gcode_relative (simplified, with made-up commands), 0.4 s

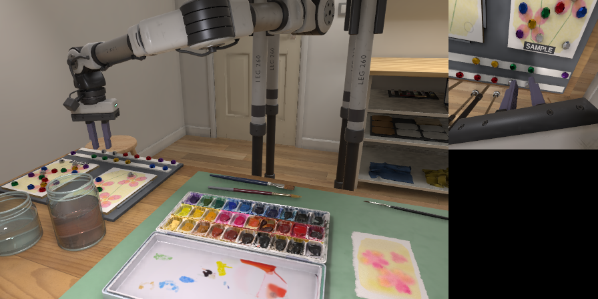R 490 -519 44, 0 1 -100, 28 -96 -1, 24. Base. Camera 1180 48 350, -88 -28 -37, -29 96 -3

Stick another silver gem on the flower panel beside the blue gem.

G91 G1 X-11.4 Y-7.6 Z-5.0
